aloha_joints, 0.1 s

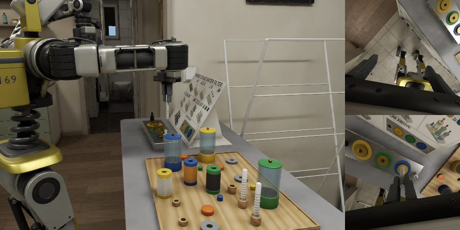R joints 92 33 -87 87 -89 95 46, 494 -151 190, -1 -1 -100, 13 -99 1, 11. L joints 135 49 -99 117 127 -99 68, 321 180 362, 0 0 -100, 0 -100 0, 110. Torso joints 475. Base. Camera -294 -958 414, 69 68 -25, 70 -71 0
[2.352, 0.864, -1.735, 2.043, 2.216, -1.730, 1.189, 1.00, 1.600, 0.581, -1.516, 1.520, -1.551, 1.653, 0.807, 0.10, 0.475, 0.000, 0.000, 0.000]

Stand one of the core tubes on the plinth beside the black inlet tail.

[2.351, 0.865, -1.736, 2.045, 2.215, -1.729, 1.190, 1.00, 1.582, 0.414, -1.523, 1.363, -1.574, 1.626, 0.703, 0.06, 0.475, 0.000, 0.000, 0.000]
